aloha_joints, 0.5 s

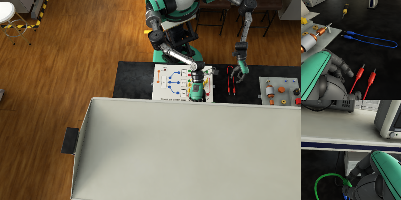R joints 111 25 -79 45 47 -66 84, 821 -268 261, 48 19 -86, 60 -78 16, 1, tips 15 35 125, 16 58 126, 7 44 64, -10 43 57, -22 41 51. L joints 89 37 -80 84 54 -49 81, 699 76 64, 14 -51 -85, -97 -26 0, 19, tips 15 -24 124, 15 -71 125, 7 -44 74, -10 -40 66, -21 -39 59. Torso joints 168. Base. Camera 1138 -640 1396, -39 10 -92, 42 90 -8
[1.557, 0.649, -1.392, 1.464, 0.944, -0.861, 1.408, 0.19, 0.015, -0.024, 0.124, 0.015, -0.071, 0.125, 0.007, -0.044, 0.074, -0.010, -0.040, 0.066, -0.021, -0.039, 0.059, 1.930, 0.429, -1.376, 0.790, 0.816, -1.149, 1.475, 0.01, 0.015, 0.035, 0.125, 0.016, 0.058, 0.126, 0.007, 0.044, 0.064, -0.010, 0.043, 0.057, -0.022, 0.041, 0.051, 0.168, 0.000, 0.000, 0.000]

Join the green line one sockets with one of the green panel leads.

[1.555, 0.647, -1.393, 1.461, 0.944, -0.859, 1.407, 0.20, 0.015, -0.023, 0.124, 0.015, -0.071, 0.125, 0.007, -0.044, 0.073, -0.010, -0.040, 0.065, -0.022, -0.039, 0.059, 2.045, 0.423, -1.336, 0.993, 0.950, -1.354, 1.410, 0.00, 0.017, 0.048, 0.120, 0.017, 0.047, 0.122, 0.007, 0.044, 0.064, -0.010, 0.043, 0.057, -0.021, 0.041, 0.052, 0.169, 0.000, 0.000, 0.000]
